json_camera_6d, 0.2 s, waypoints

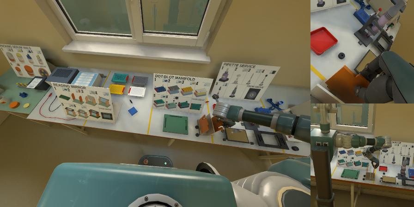R 431 115 687, 0 51 86, 100 -7 4, 2, tips 16 37 124, 21 54 126, 4 53 124, -13 49 122, -28 50 109. Base. Head 4 60. Camera 804, 0 -50 -87
{"arm": {"position": [0.431, 0.115, 0.687], "rotation": [-0.078, -0.859, 0.506, 0.997, -0.068, 0.037], "gripper": 0.002, "thumb": [0.016, 0.037, 0.124], "index": [0.021, 0.054, 0.126], "middle": [0.004, 0.053, 0.124], "ring": [-0.013, 0.049, 0.122], "little": [-0.028, 0.050, 0.109]}, "base": [0.000, 0.000, 0.000], "head": [0.071, 1.046]}

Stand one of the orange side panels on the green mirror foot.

{"arm": {"position": [0.432, 0.091, 0.644], "rotation": [-0.078, -0.859, 0.506, 0.997, -0.069, 0.037], "gripper": 0.000, "thumb": [0.016, 0.049, 0.120], "index": [0.020, 0.045, 0.122], "middle": [0.004, 0.050, 0.124], "ring": [-0.012, 0.046, 0.120], "little": [-0.028, 0.050, 0.109]}, "base": [0.000, 0.000, 0.000], "head": [0.070, 1.046]}
